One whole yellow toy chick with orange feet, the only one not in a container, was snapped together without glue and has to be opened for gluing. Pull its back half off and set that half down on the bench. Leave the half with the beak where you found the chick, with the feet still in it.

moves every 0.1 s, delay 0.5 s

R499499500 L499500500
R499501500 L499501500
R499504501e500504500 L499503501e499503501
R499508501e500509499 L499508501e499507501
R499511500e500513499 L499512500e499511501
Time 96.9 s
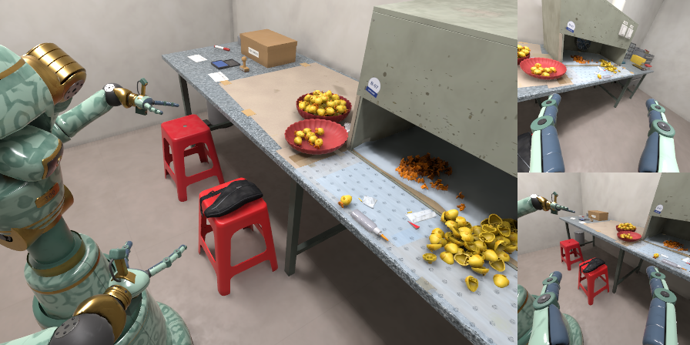C538 R456605330521518596597488481083t500451596i500549597e386614289 L435603453595514474478476406083t500550596i500451597e350612422

R499515500e500517499 L499515500e499514500
R499519501e500520499 L499519500e500517500
R499522501e500522499 L499522501e500519499
R499525500e499523500 L499525501e501520498
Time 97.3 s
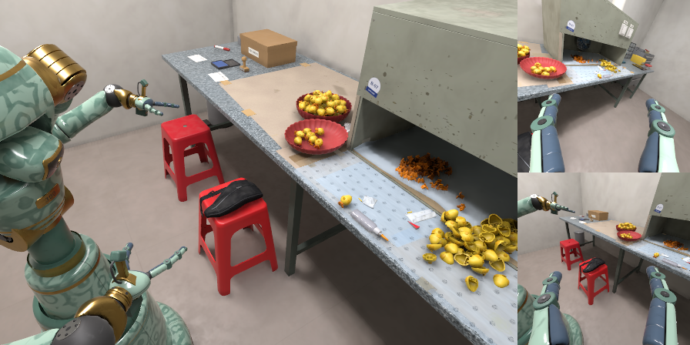C538 R456607330521518596597488481083t500451596i500549597e386616289 L435605453595514474478476406083t500550596i500451597e350613422

R499524500e499522500 L499524500e501520498
R499522500e500521499 L499522500e501519498
R499520500e500521499 L499521501e501519499
R499520501e500521499 L499520501e501519499
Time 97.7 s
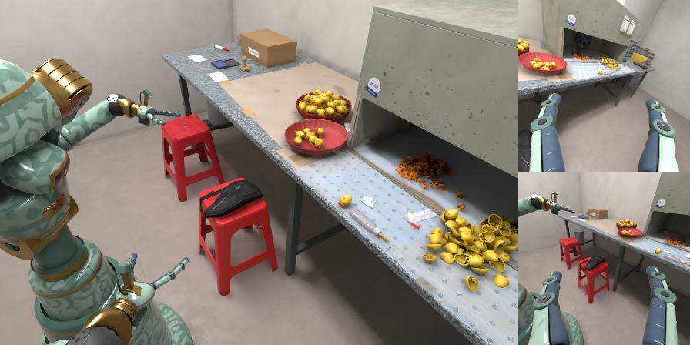C538 R456616330521518596597488481083t500451596i500549597e386624288 L435614453595514474478476406083t500550596i500451597e349621422

R499518501e501520499 L499518500e500518499
R499519500e501520499 L499519500e501518499
R499519500e501520499 L499519500e501518499
R499518500e501520498 L499518500e501518500
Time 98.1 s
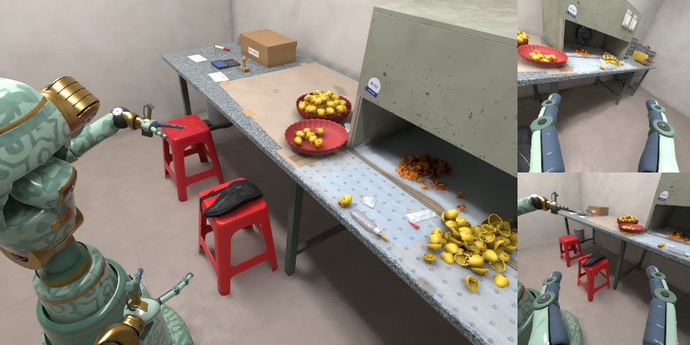C538 R456625330521518596597488481083t500450596i500549597e386632288 L435623453595514474478476406083t500550596i500451597e350627421

R500519500e501521498 L499520501e501519499
R500521500e501522499 L499522501e501519499
R499520501e500521499 L499520500e501519499
R499520501e500521499 L499520500e502519498
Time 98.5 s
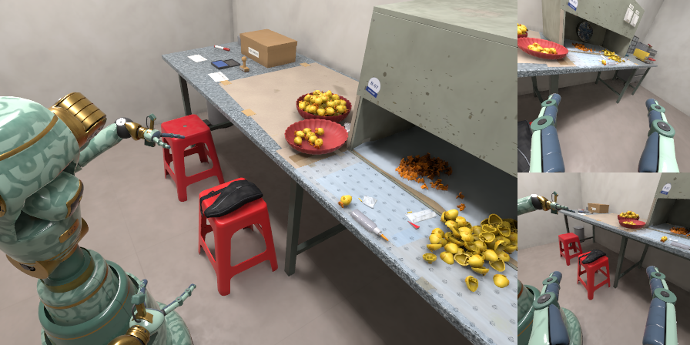C538 R456634330521518596598488481083t500451596i500549597e386641288 L435632453595514474478476406083t500550596i500451597e350636421

R499519500e500520499 L500520500e502519499
R499518500e501520498 L500518500e501518500
R499519500e501521498 L499519501e501518499
R499520501e501521499 L499521501e502519498
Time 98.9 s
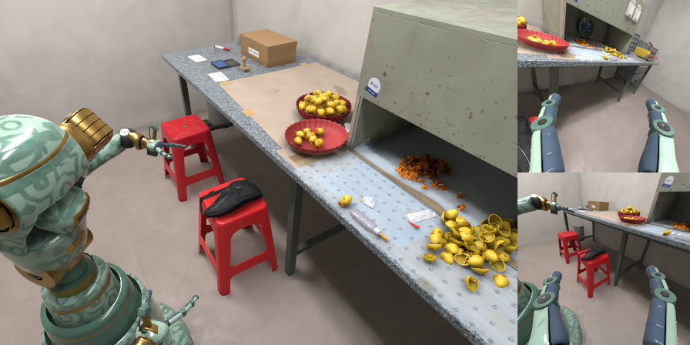C538 R456643330521518596597488481083t500451596i500549597e386650287 L435641453595514474478476406083t500550596i500451597e350644420

R499519501500500501500e501520499 L499519500e502518498
R499519500e501520498 L499519500e501517498
R499520500e500521498 L499521500e502518498
R499519501e501521498 L499520501e502519498
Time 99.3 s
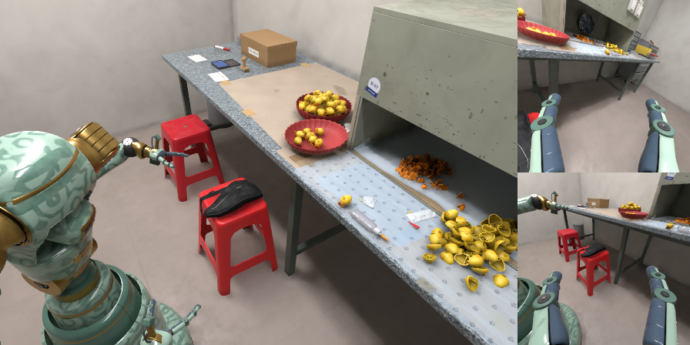C538 R456652330521518596597488481083t500450596i500549597e386659286 L435650453595514474478476406083t500550596i500451597e351652419

R500519500e501521498 L499519501e502519499
R500520500e501521498 L499520500e502519498
R499520500e500521498 L499520500e502519498
R499520500e500521498 L499520500e502519498
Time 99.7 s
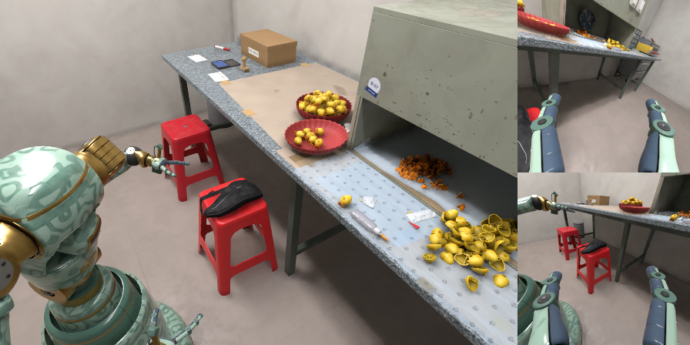C538 R456662330521518596598489481083t500450596i500549597e386671286 L435660453595514474477476406083t500550596i500451597e352662418

R499518501500500499500e500520497 L500519500e502519499
R499515501e501519496 L500516501e502518499
R499512500e502517497 L499512501e501515500
R499507500e501511498 L499508500e501510500
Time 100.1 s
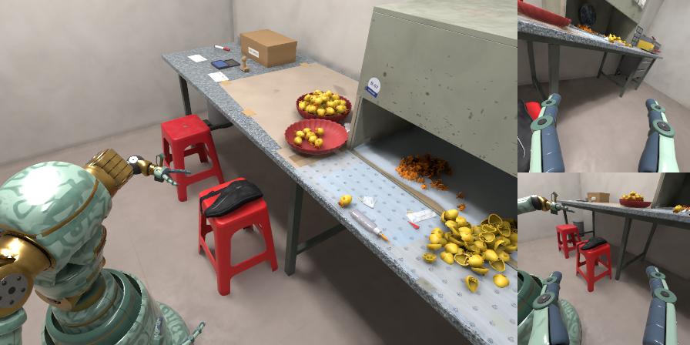C538 R456670330521518596598489481083t500451596i500549597e386678285 L435668453595514474478476406083t500550596i500451597e352669417

R499503501e501504498 L499505500
hold
hold
hold
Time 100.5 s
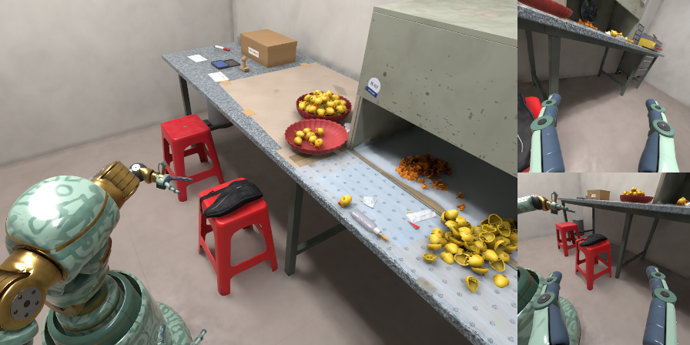C538 R456678330521518596597488481083t500450596i500549597e386687284 L435676453595514474478476406083t500550596i500451597e353677417

hold
Rt500508500i500488500 L515497504501499501500t500491500i500512500
Rt500512500 L532494508502498503500t500488500
Rt500511500i500489500 L542493511503497505500t500489500i500511500
Rt500509499i500490499 L547491512503497505500t500492499i500510499
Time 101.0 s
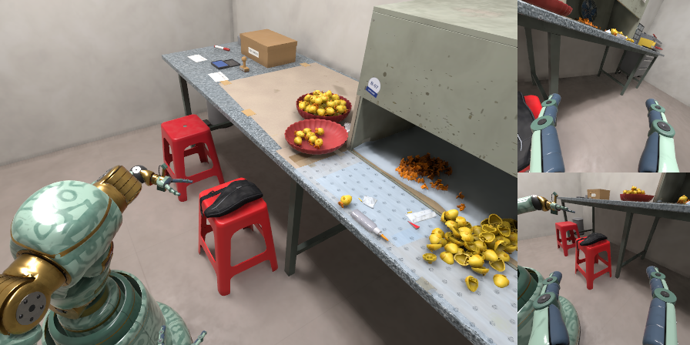C538 R456679330521518596597488481083t500450596i500549597e387690283 L435678453595514474477476406083t500550596i500451597e354680416

Rt500507500i500489500 L550489509503496505500t500493500i500511500
Rt500505500i500489500 L551486504504496505500t500494500i500511500
Rt500505500i500495500 L549482497504497505500t500494500i500505500
Rt500506500i500496500 L547480490503497504500t500494500i500505500e539485543
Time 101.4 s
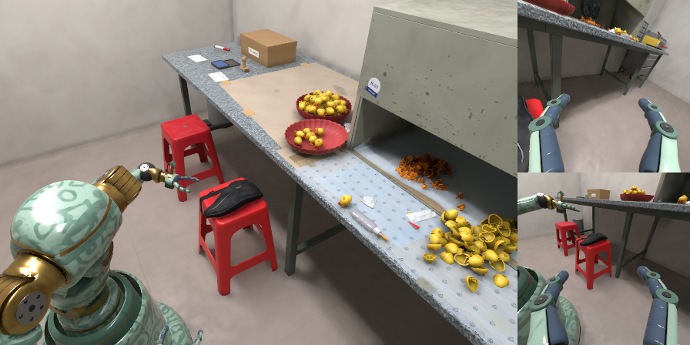C538 R456680331521518596597488481068t500460597i500538597e387690283 L445676455595518476480477405068t500540597i500461597e356680423

Rt500507500 L546479485503497504500t500493500e548493534
Rt500504500i500485497 L545477483503497504500t500496500i500514497
Rt500499500i500499500 L543475480503497504500t500501500i500501500
Rt500501500 L541475478503496505500t500499500
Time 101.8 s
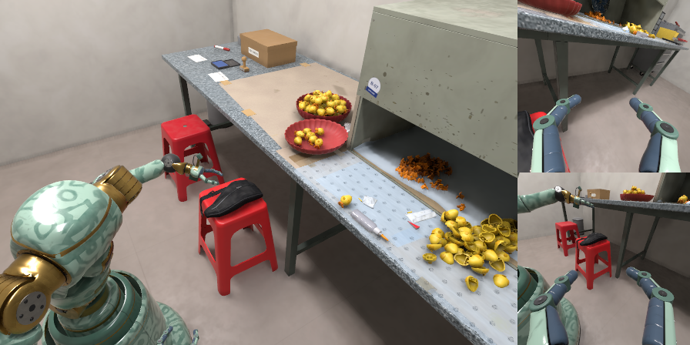C538 R456680331521518596597488481048t500468597i500527597e387690283 L467671457595527482487481403048t500532597i500473597e366676445

L537474473503496505500
L533474468503496505500e557459516
Ri500501500 L531475464504496506500e555443513
L530477463505495506500e555428504
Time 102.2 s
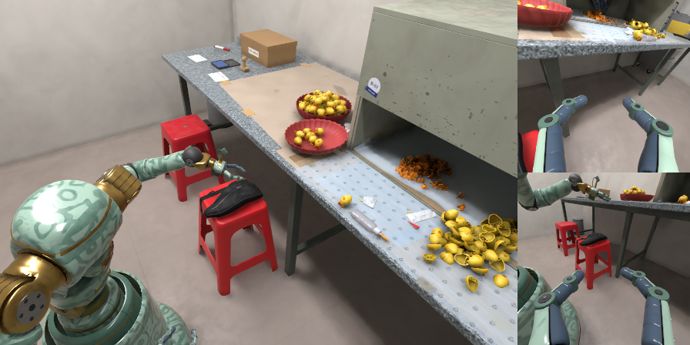C538 R456680331521518596597488481034t500475597i500519596e386690283 L488662450593533487491485401033t500525597i500481596e386671462

L535483466505495506500
L541491471504496506500
L545497476504496506500
L548502478504496506500
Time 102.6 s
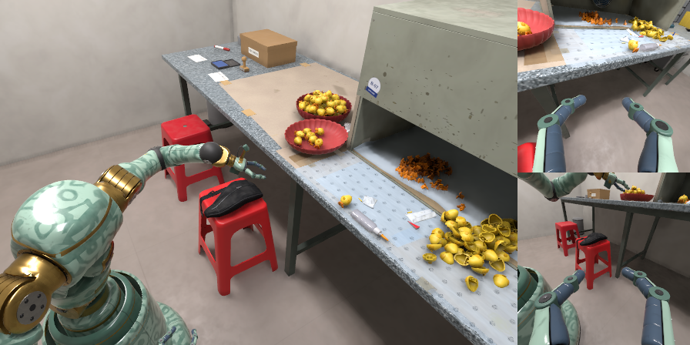C538 R456680331521518596597488481037t500475597i500524597e386690283 L505651437591541494498490401037t500524597i500477597e412659470

L549505480504496506500
L548506482504496506500
L545507485504497504500e538503456
L540509489503498503500e532514462
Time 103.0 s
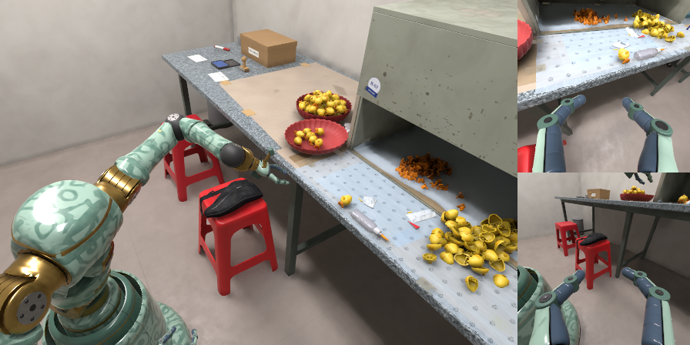C538 R456680331521518596597488481037t500475597i500524597e386690283 L522646424587550504505498400037t500524597i500476597e434626467

L531510494502499503500
L522507497501499502500
L511503500
hold
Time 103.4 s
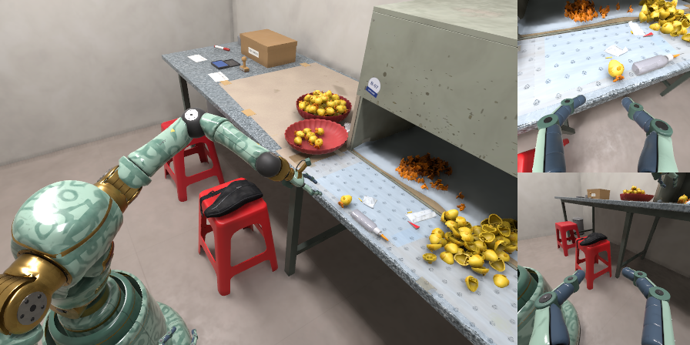C538 R456680331521518596597488481037t500475597i500524597e386690283 L543649415581557512512505401037t500524597i500476597e454611446

L499499500
hold
hold
hold
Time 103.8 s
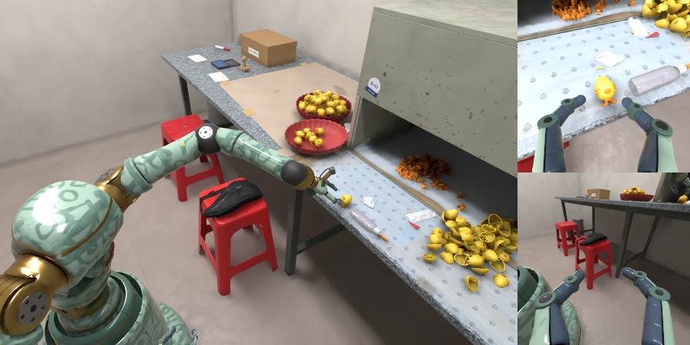C538 R456680331521518596597488481037t500475597i500524597e386690283 L556653413578560515513508401037t500524597i500476597e464616432

R499499500 L497499501
L497498501
hold
R499499500
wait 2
